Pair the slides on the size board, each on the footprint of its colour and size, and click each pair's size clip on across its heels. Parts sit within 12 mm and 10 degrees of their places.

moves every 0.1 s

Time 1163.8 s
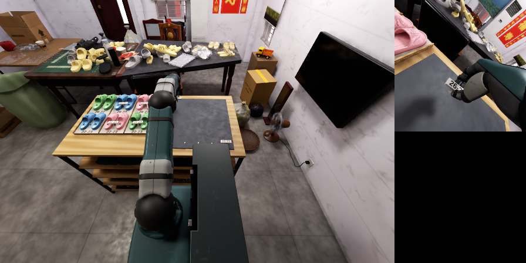C550 R463662466500600500497500600015t515532624i521561626m504562625e469585352 E410550

B570500497
B572500497
B574500497
B575500497
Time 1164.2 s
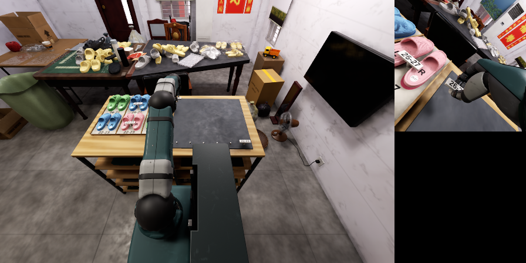C550 R463662466500600500497500600015t515532624i521561626m504562625e469585352 E410550

B575500497
B575500497
B574500497
B574499497
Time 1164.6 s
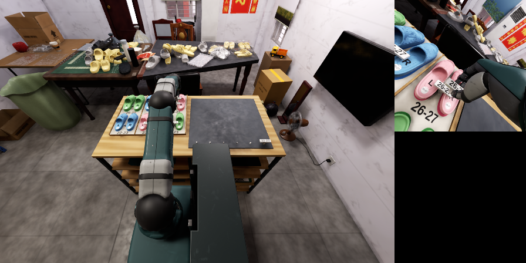C550 R463662466500600500497500600015t515532624i521561626m504562625e470585352 E410550

B573499497
B571500499
B568500500
B566500498
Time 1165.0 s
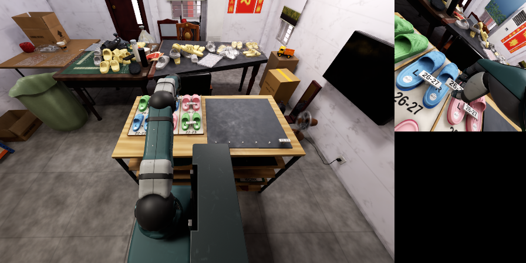C550 R463662466500600500497500600015t515532624i521561626m504562625e470585352 E410550

B563500497
B560500498
B557500497
B553500497
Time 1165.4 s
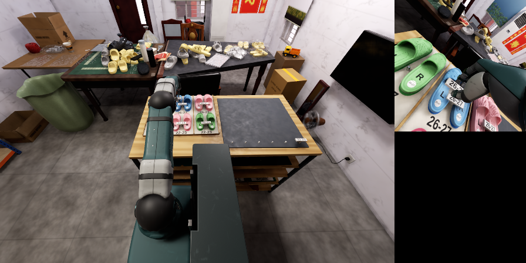C550 R463662466500600500497500600015t515532624i521561626m504562625e470585352 E410550

B548500498
B543500499
B538500499
B533500499
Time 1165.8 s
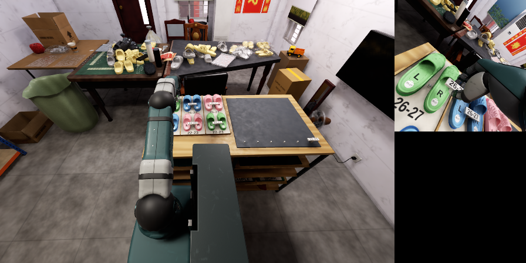C550 R463662466500600500497500600015t515532624i521561626m504562625e470585352 E410550

B528500499
B523500499
B517500499
B511500499
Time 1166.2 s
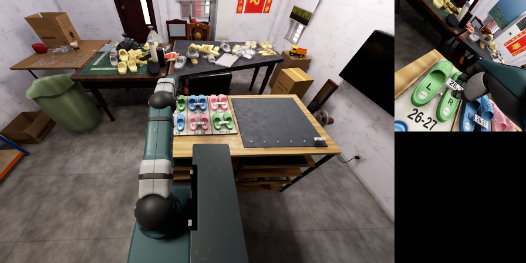C550 R463662466500600500497500600015t515532624i521561626m504562625e470585352 E410550

B505500500
hold
hold
hold
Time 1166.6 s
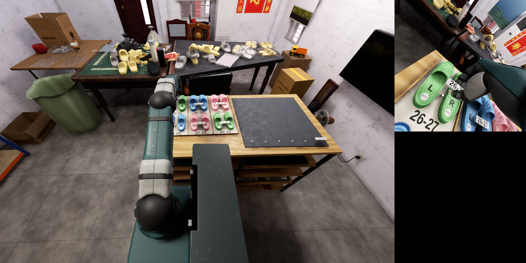C550 R463662466500600500497500600015t515532624i521561626m504562625e469585352 E410550

hold
R499500498
R499500497
R497503496501500500500
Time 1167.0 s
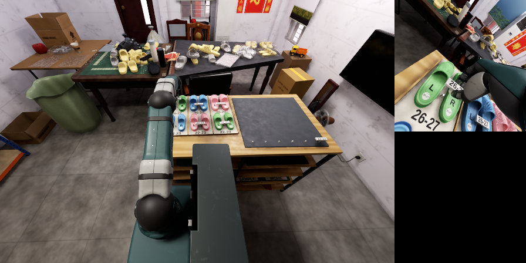C550 R462662465500600500497500600015t515532624i521561626m504562625e469584352 E410550

R497508495
R498512496501500500500
R499514498
R499513499
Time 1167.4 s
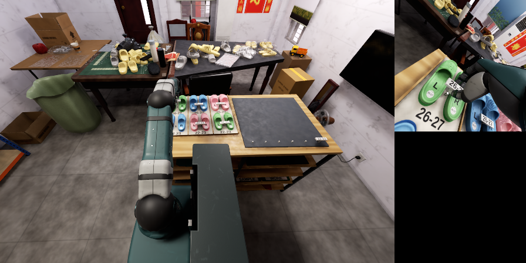C550 R462666464500600502497498600015t515532624i521561626m504562625e469583351 E410550

R499509500t503519494i499486495m501494498
R500504500
hold
hold
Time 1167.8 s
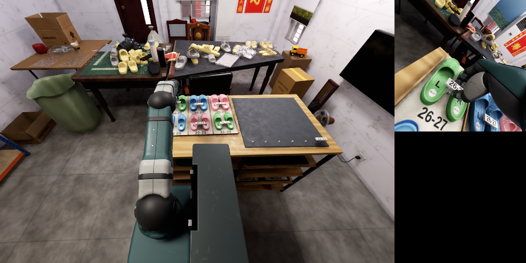C550 R462669464500600502497498600015t515532624i521561626m504562625e469585352 E410550

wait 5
R501501500
R501503500500501500500
R501505500
R501506499
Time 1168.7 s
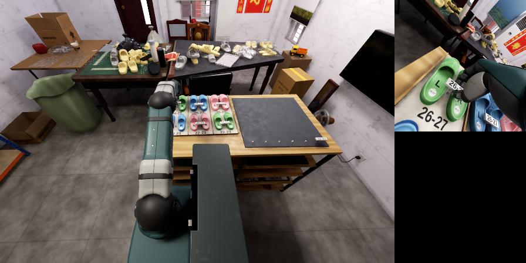C550 R462670464500600502497498600015t515532624i521561626m504562625e469585352 E410550

R500506499500500500500
R500506500
R500506500
R500506500
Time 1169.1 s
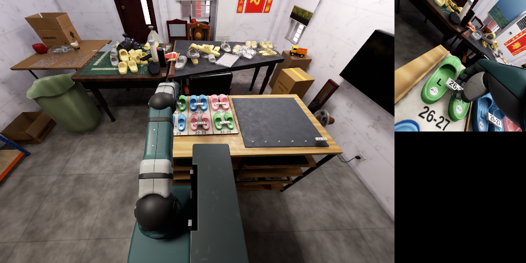C550 R462673464500600502498498600015t515532624i521561626m504562625e469586353 E410550

R500504500
hold
hold
hold
R500499500t502510497i499493498m500497499
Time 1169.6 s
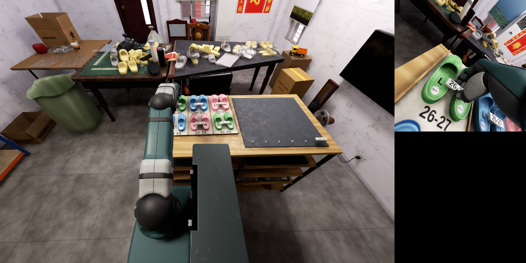C550 R462674464500600502498498600015t515532624i521561626m504562625e469587353 E410550

R500498500t499500500i500499500m500499500
R500496499t500498500i500502500m500502500
R500494498t500496500i500504500m500504500
R499493495t500495500i500507500m500507500
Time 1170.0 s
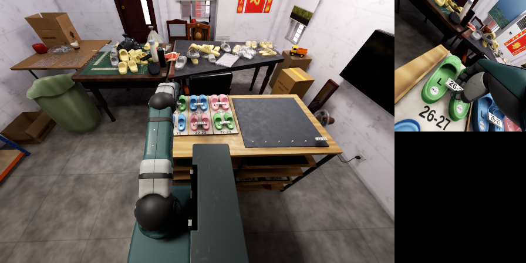C550 R462672463500600502498498600020t515529625i521563626m504564625e469586352 E410550

R499493492m500505500
R499494489499499500500t500498500i500503500m500502500
R498497488
R499500492499499500500
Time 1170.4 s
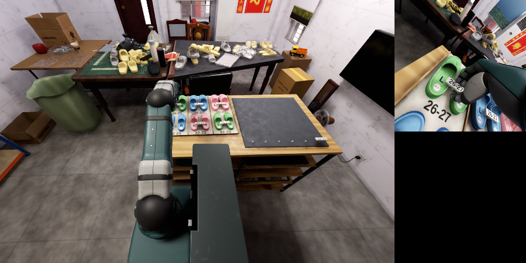C550 R461670459500600501497499600028t515525625i521568626m504568625e469580350 E410550

R500502497
R500502499
R500504500
R500505500500500500500
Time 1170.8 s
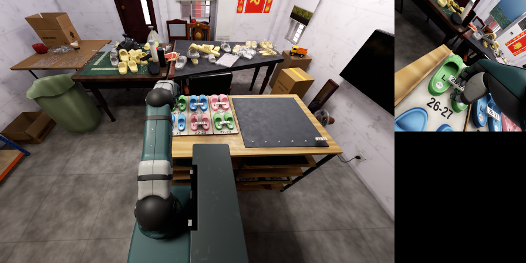C550 R461671458500600500496500600028t515525625i521568626m504568625e469580350 E410550

R500507500
R500510499
R500513499i500501500
R500517499
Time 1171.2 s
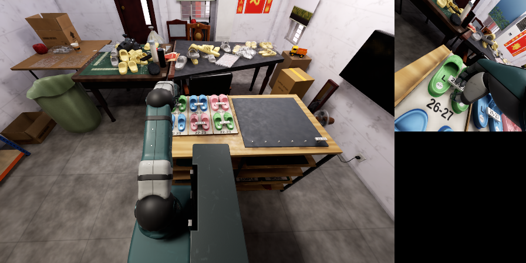C550 R461672459500600502497498600026t515525625i521566625m504567625e469581351 E410550

R501519498
Ri500503501
R501518497i500504502m500503502
Ri500505502m500504502
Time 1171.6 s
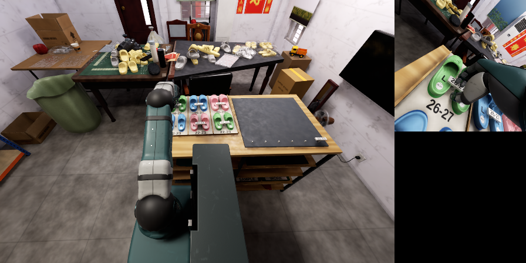C550 R461672460500600504497496600025t515525625i521565624m504565624e469581351 E410550

hold
Ri500506502m500505503
Ri500507502
R501517498i500508502m500507503
R501511498i500509502m500508503
R501503497
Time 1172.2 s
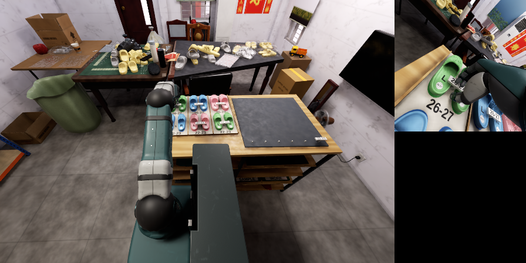C550 R461672460500600503497497600026t515525625i521566625m504567625e469581351 E410550

R501491493i500509502m500508503
R503480487
R505475473i500499500m500500499
R507481460499501500500i500495499m500496498
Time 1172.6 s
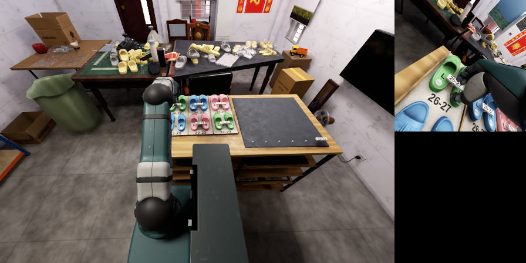C550 R462665452500600501497499600034t515525625i521575627m504574627e469572345 E410550

R509490447i500494499m500495498
R511497437499502500500
R511500431
R510500431499502500500
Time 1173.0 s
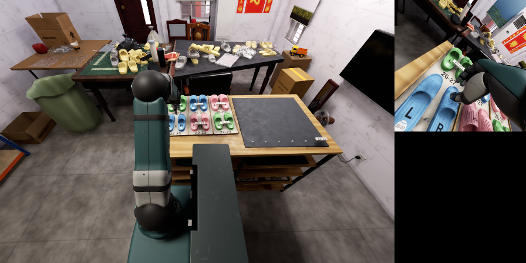C550 R466663427500600501499499600029t515525625i521569626m504569625e471554330 E410550

R509501431499502500500
R508501430499502500500
R507501432
R506503436499501500500
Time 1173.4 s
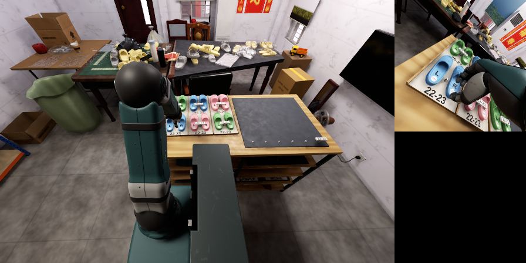C550 R470663398500600501501499600029t515525625i521569626m504569625e472542313 E410550

R505509447499501500500
R504515459499501500500
R502515474
R501511487
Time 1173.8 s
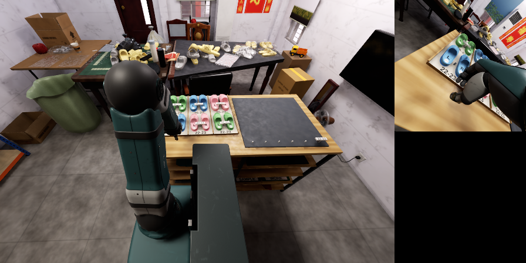C550 R471667380500600501503499600029t515525625i521569626m504569625e473539307 E410550

R500506495
hold
hold
hold
B499500500
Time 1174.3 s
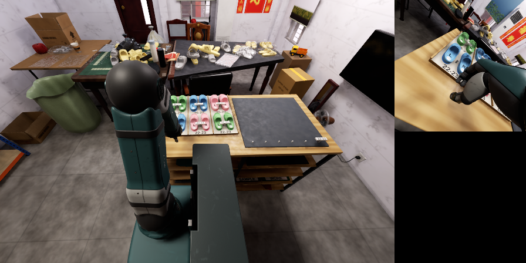C550 R471669379500600500503500600029t515525625i521569626m504569625e473539307 E410550

B495500500
B490500500
B484500500
R501500500 B479500500
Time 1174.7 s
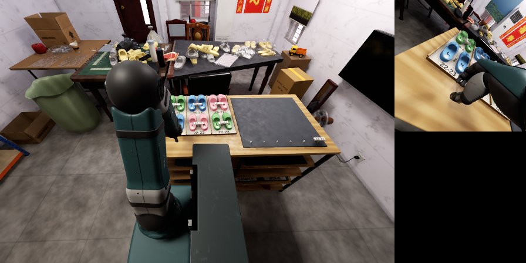C550 R472669379500600500503500600029t515525625i521569626m504569625e473539307 E410550

B474500501
B469500501
B464500502
B459500502
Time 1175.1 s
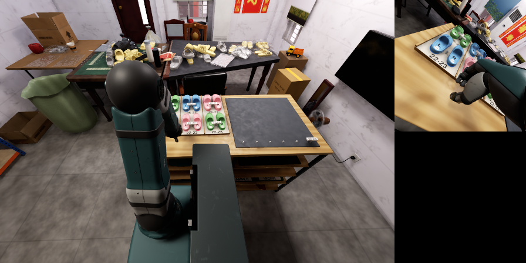C550 R472669379501600500503500600029t515525625i521569626m504569625e473539307 E410550

B455500502
B451500501
B447500502
B443500502
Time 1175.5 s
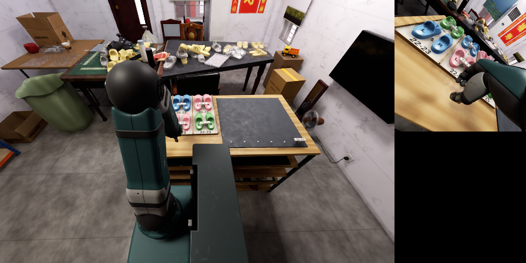C550 R472669379500600500503500600029t515525625i521569626m504569625e473539308 E410550

B439500502
B436500502
B434500502
B432500502
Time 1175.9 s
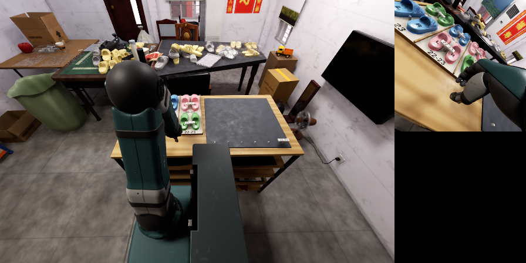C550 R471669379500600500503500600029t515525625i521569626m504569625e473539308 E410550

B429500503
B427500503
B426500503
B425500502
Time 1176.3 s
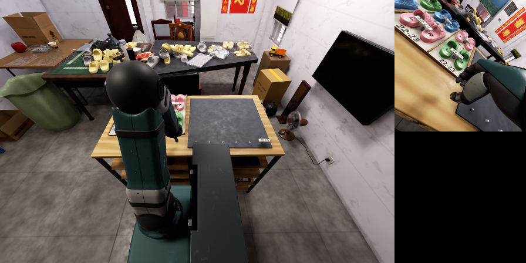C550 R471669379500600500503500600029t515525625i521569626m504569625e473539308 E410550

B425500502
B424500503
B425500503
B425500503
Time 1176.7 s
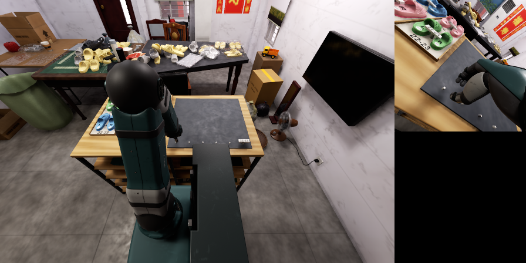C550 R471669379500600500503500600029t515525625i521569626m504569625e473539308 E410550

B426500502
B428500502
B430500502
B432499503
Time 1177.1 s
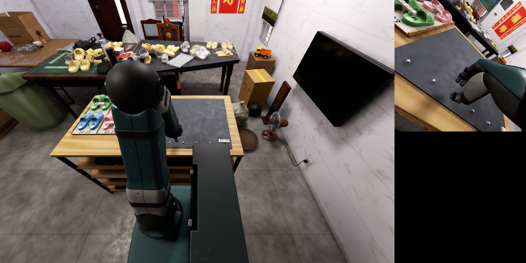C550 R471669379500600500503500600029t515525625i521569626m504569625e473539308 E410550

B434499503
B437500501
B440500499
B443500501
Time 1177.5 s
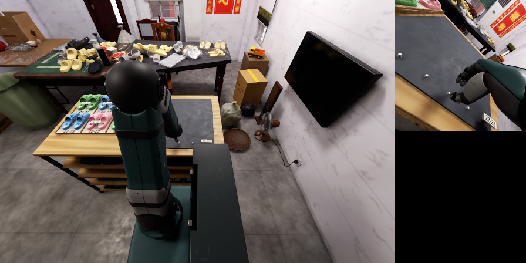C550 R471669379500600500503500600029t515525625i521569626m504569625e472539307 E410550

B447500502
B451500502
B456500502
B460500501
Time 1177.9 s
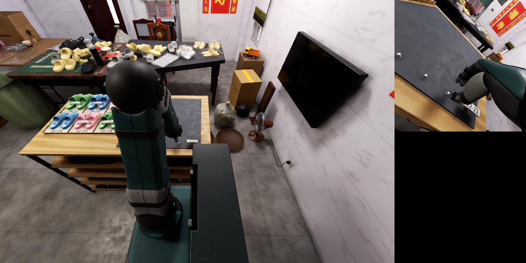C550 R471669379500600500503500600029t515525625i521569626m504569625e473539308 E410550

B465500501
B470500501
B475500501
B480500500
